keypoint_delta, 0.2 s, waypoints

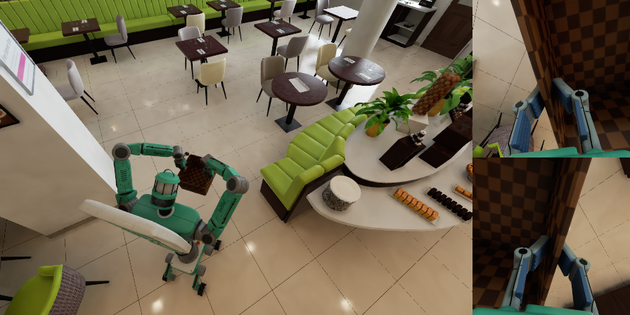R -176 1292 803, 1 100 0, 95 -1 -30, 6. L -394 1292 874, -1 100 0, 95 1 -31, 6. Base. Camera 2427, 1 79 61, 100 -2 0

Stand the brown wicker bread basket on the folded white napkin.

R499499499503500499494500503 L501499498497499502507499499 B502501500
